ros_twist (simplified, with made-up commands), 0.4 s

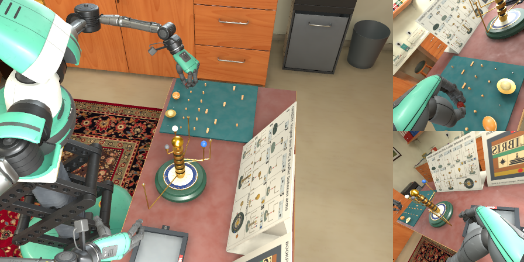R 296 -336 924, -9 88 -48, 96 -5 -27, 96, tips 15 -12 123, 21 106 124, 4 106 125, -13 107 122, -28 104 102. L 514 300 852, 0 0 -100, -71 70 0, 7, tips 15 -35 124, 24 -56 126, 7 -58 125, -9 -40 58, -21 -40 53. Base. Camera 493 -870 1869, 3 67 -74, 100 -7 -2

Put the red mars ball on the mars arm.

right_twist: {linear: {x: 0.000, y: 0.000, z: 0.000}, angular: {x: 0.00, y: 0.00, z: 0.00}}
right_gripper: {position: 0.096}
right_thumb: {thumb_x: 0.000, thumb_y: 0.000, thumb_z: 0.000}
right_index: {index_x: 0.000, index_y: 0.000, index_z: 0.000}
right_middle: {middle_x: 0.000, middle_y: 0.000, middle_z: 0.000}
right_ring: {ring_x: 0.000, ring_y: 0.000, ring_z: 0.000}
right_little: {little_x: 0.000, little_y: 0.000, little_z: 0.000}
left_twist: {linear: {x: 0.038, y: -0.213, z: 0.087}, angular: {x: 0.00, y: 0.00, z: 0.00}}
left_gripper: {position: 0.000}
left_thumb: {thumb_x: 0.000, thumb_y: 0.000, thumb_z: 0.000}
left_index: {index_x: 0.000, index_y: 0.000, index_z: 0.000}
left_middle: {middle_x: 0.000, middle_y: 0.000, middle_z: 0.000}
left_ring: {ring_x: -0.002, ring_y: -0.002, ring_z: -0.002}
left_little: {little_x: -0.001, little_y: -0.002, little_z: -0.002}
cmd_vel: {linear: {x: 0.000, y: 0.000}, angular: {z: 0.000}}
